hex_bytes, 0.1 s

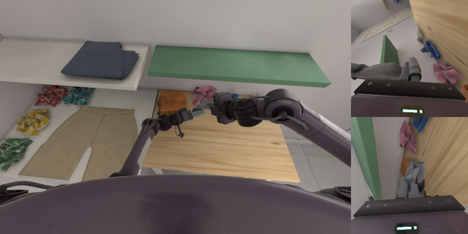R 154 460 344, -27 71 65, 26 71 -66, 5. L 136 584 396, 93 7 37, -24 86 44, 4. Base. Head 0 58. Camera 756, 0 85 53, 100 0 0

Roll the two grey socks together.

7FE808803800800800EFB80080080080A7FF7CFFFF800800800800800
